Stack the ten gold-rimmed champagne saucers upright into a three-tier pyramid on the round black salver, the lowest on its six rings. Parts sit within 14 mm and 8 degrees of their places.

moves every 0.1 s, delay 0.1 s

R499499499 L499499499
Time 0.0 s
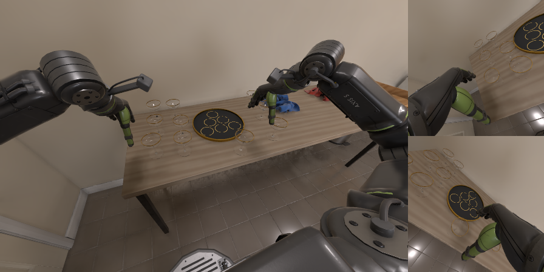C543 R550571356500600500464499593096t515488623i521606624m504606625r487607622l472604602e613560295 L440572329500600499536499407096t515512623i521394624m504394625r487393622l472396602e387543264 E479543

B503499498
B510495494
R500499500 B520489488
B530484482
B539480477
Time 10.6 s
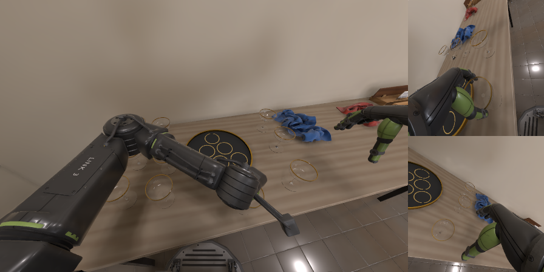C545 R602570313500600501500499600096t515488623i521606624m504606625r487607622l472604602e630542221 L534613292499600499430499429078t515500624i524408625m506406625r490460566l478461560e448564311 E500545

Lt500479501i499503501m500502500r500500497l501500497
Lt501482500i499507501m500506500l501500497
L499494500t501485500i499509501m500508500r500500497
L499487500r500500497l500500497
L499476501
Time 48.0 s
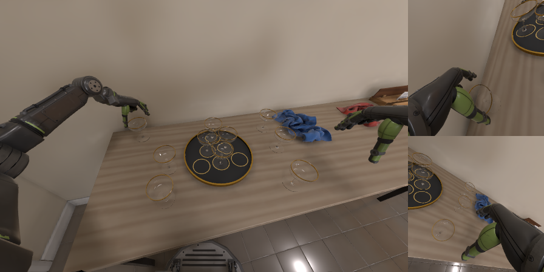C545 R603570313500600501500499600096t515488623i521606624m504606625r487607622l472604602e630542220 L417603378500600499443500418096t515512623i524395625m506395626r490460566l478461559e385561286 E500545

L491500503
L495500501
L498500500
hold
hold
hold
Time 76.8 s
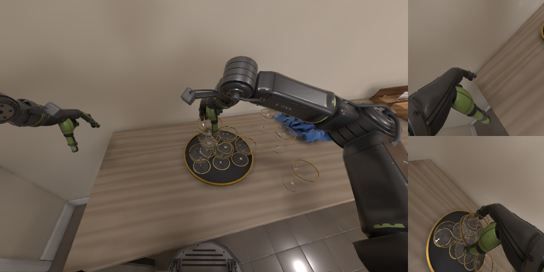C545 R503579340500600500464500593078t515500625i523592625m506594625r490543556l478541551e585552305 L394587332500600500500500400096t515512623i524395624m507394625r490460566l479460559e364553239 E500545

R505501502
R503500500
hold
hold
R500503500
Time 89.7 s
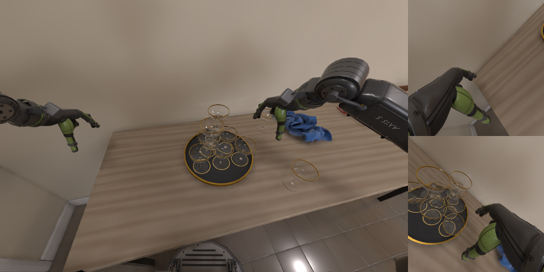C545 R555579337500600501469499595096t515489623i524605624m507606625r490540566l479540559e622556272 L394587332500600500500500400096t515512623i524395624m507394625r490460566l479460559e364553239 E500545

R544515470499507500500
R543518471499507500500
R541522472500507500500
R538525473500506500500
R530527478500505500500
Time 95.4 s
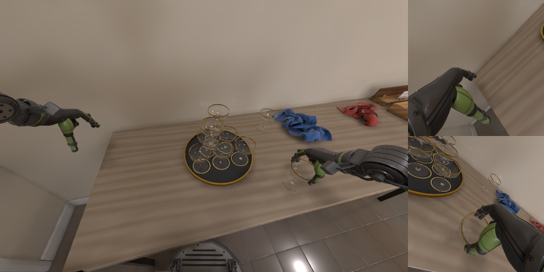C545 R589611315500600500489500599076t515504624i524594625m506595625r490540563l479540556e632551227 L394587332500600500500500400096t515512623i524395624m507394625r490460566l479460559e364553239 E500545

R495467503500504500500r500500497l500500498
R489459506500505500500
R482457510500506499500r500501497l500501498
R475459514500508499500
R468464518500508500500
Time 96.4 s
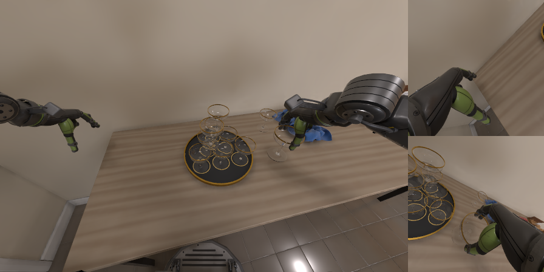C545 R564579329500600500514500599076t514504624i524594625m506595625r490542556l478542551e624555268 L394587332500600500500500400096t515512623i524395624m507394625r490460566l479460559e364553239 E500545

R455494523500508500500e460490551
R456495522500508500500e462478541
R457496522501507500500e461474534
R462499519501506500500e465477526
R470501516501504500500e471484519
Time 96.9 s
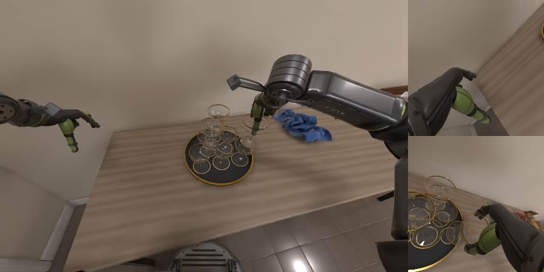C545 R539577342500600500529500596076t514504624i524594625m506595625r490543555l478542551e603547294 L394587332500600500500500400096t515512623i524395624m507394625r490460566l479460559e364553239 E500545

R481503511
R490504505500501501500
R496504502
R498502500
R500500499501500500500
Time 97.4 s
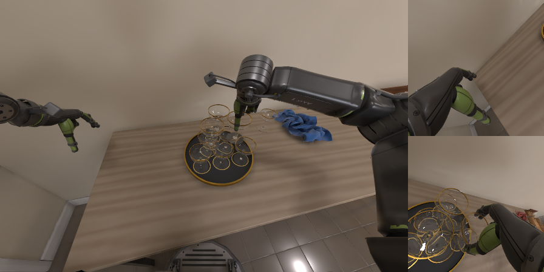C545 R529579347500600500533500594076t514504624i524594625m506595625r490543555l478542551e593544300 L394587332500600500500500400096t515512623i524395624m507394625r490460566l479460559e365553239 E500545

hold
R501499499
hold
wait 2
R502498498
R502498497t502515500
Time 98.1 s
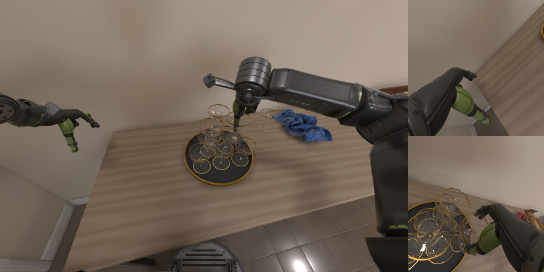C545 R529580347500600501533499594076t514504624i524594625m506595625r490543555l478542551e593544300 L394587332500600500500500400096t515512623i524395624m507394625r490460566l479460559e365553239 E500545

hold
hold
hold
R500502500
R498506500
R498507499
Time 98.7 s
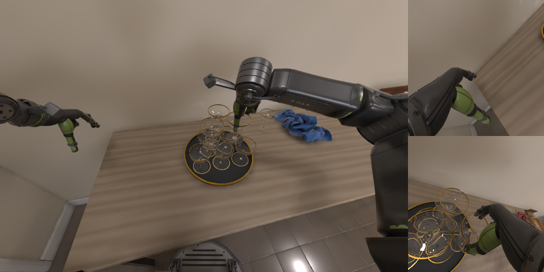C545 R529580347500600501533499594076t515503624i524594625m506595625r490543555l478542551e593544300 L394587332500600500500500400096t515512623i524395624m507394625r490460566l479460559e365553239 E500545

R499506499
R500504499
R501503499
hold
hold
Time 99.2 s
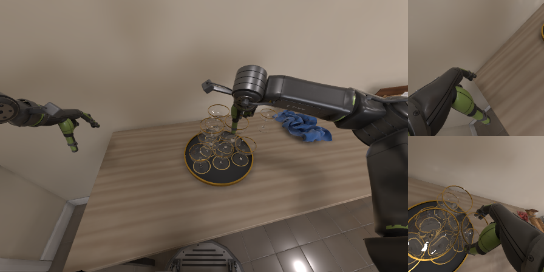C545 R528583347500600501533499594076t515503624i524594625m506595625r490543555l478542551e592546301 L394587332500600500500500400096t515512623i524395624m507394625r490460566l479460559e365553239 E500545

Rt500512500i499492501m501495500
R501499499t500504500i500497500m500498500
Rt500499500i500501500m500501500
R501497499t500497500i500503500m500503500
R501491499t500495500i500505500m500505500
R502483499t500486499i499508500m500511500r500498504l500498504
R506472503t500488499i499505500m500508500l500499503
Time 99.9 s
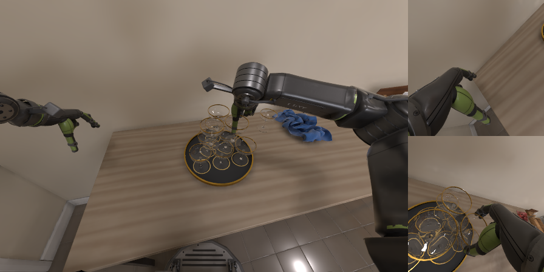C545 R528581347500600501533499594086t515498624i524599625m506599625r490543556l478542551e592545301 L394587332500600500500500400096t515512623i524395624m507394625r490460566l479460559e365553239 E500545

R512466509t500493499i500504499r500498507l501498506
R524474520r500500504l501500503
R534488529r500500502l500500503
R539503534r500500502l500500502
R540513534
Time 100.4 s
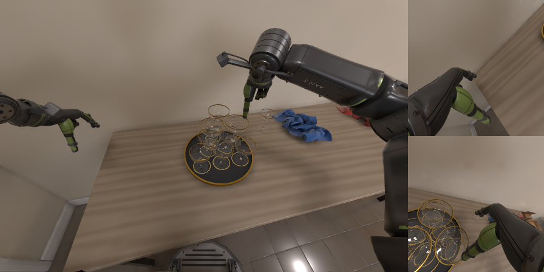C545 R539570358500600500533500594096t515488623i524601626m506606625r490541562l478540557e596540298 L394587332500600500500500400096t515512623i524395624m507394625r490460566l479460559e365553239 E500545

R538519533r500500502
R536522531r500500502l501500501
R536524531
R535525531r500499501
R536526531r500499501l500499501
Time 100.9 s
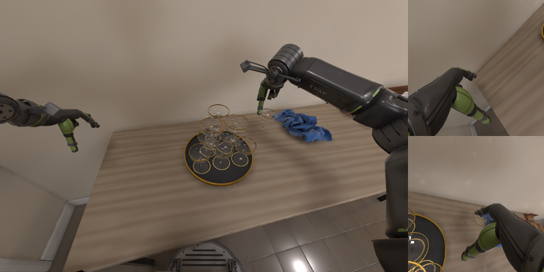C545 R559581376500600500533500594096t515488623i524601626m506606625r490541565l479540559e601547295 L394587332500600500500500400096t515512623i524395624m507394625r490460566l479460559e364553239 E500545

R536526531
R535526531
R534526530
R530525527
R524521522
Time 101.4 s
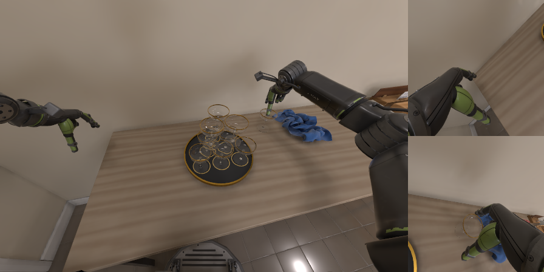C545 R578596393500600500533500594096t515488623i524601626m506606625r490540566l478539560e598553298 L394587332500600500500500400096t515512623i524395624m507394625r490460566l479460559e364553238 E500545

R516517514
R509512508
R505507503
R502503501
hold
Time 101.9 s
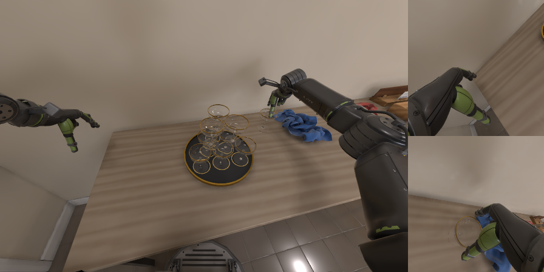C545 R585603399500600500533500594096t515488623i524601626m506606625r490540566l478539560e593557301 L394587332500600500500500400096t515512623i524395624m507394625r490460566l479460559e364553238 E500545

hold
hold
hold
R500504500
R499509500
R499513500
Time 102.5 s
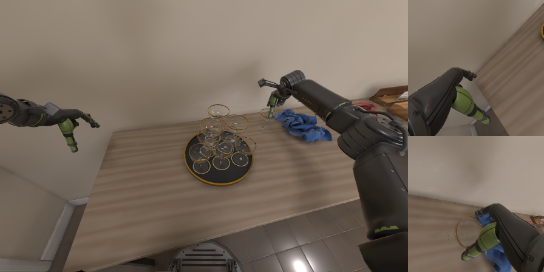C545 R585605400500600501533499594096t515488623i524601626m506606625r490540566l478539560e593558301 L394587332500600500500500400096t515512623i524395624m507394625r490460566l479460559e364553238 E500545

R501514499
R501512499
R501508499
R500504498
hold
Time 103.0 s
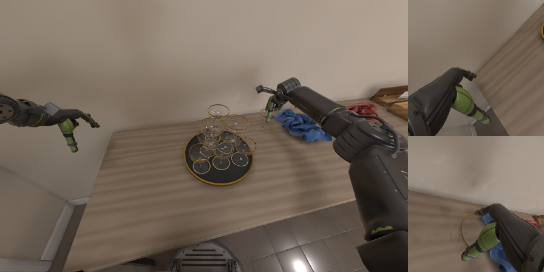C545 R585611400501600501533499594096t515488623i524602626m506606625r490540566l478539560e592561301 L394587332500600500500500400096t515512623i524395624m507394625r490460566l479460559e364553238 E500545

R501499499
Ri500505499
Ri500504499
hold
hold
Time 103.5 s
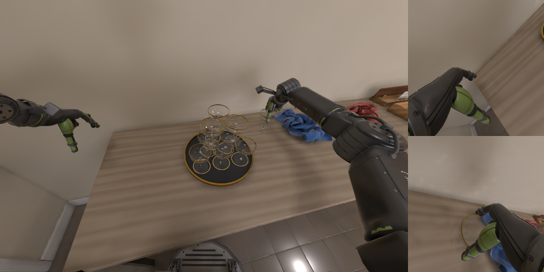C545 R585611400501600501533499594096t515488623i524606624m506606625r490540566l478539560e592561301 L394587332500600500500500400096t515512623i524395624m507394625r490460566l479460559e364553238 E500545

Rt500511501i500485501m500489500
R500500499i500486501
Rt500513501i500488500m500489500
Rt500499500m500488500
Rt500504501i500499500m500499500
Rt500511502i500497501m500498500r500501498l501501498
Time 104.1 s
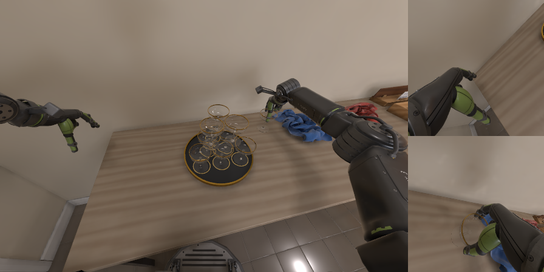C545 R584612400501600501533499594081t515497624i524591625m506594626r490540566l478539560e592561301 L394587332500600500500500400096t515512623i524395624m507394625r490460566l479460559e364553238 E500545

Rt500520502i500495501m500498500r500500497
Rt500516501i499493501m500494500r500500497l501501497
R501494499r500500497
R501486499t501512500i499491500m500492499r500500497l501500498
R499473498500499500500r500500497l500500498
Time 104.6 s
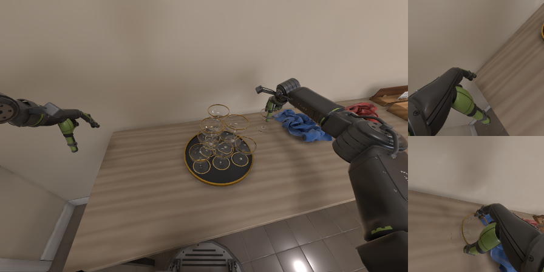C545 R584611400501600501533499594078t515501625i524592626m506596626r490540563l479540557e592561301 L394587332500600500500500400096t515512623i524395624m507394625r490460566l479460559e364553238 E500545

R497462496500498500500
R493453493500497500500i500493501m500494500r500501497l500500498
R489448490500497500500
R484449487500497500500t500513501r500501497l500501498
R479451484500496500500
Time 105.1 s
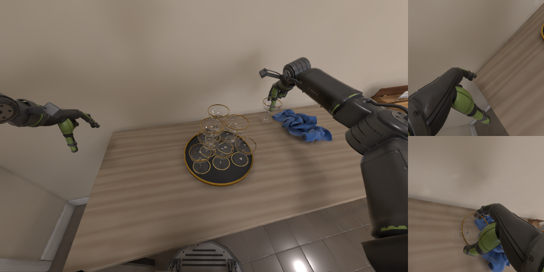C545 R581591397500600501530499596078t515500624i524591626m506595625r490541559l479540554e594552300 L394587332500600500500500400096t515512623i524395624m507394625r490460566l479460559e364553238 E500545

R474455481500496500500
R470459478499496501500r500501499l500501498
R466464475499496501500
R464468473500496500500
R462473472500496500500r499501499
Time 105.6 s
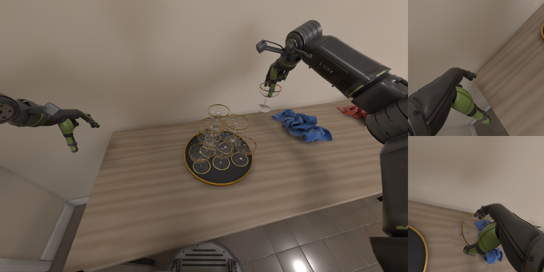C545 R566568387500600500523500597078t515500624i524592626m506595625r490542557l478542551e596541298 L394587332500600500500500400096t515512623i524395624m507394625r490460566l479460559e364553238 E500545

R460476471500496500500
R459477471499496500500
R459478470499496500500
R459480470500496500500
R459481470500496500500
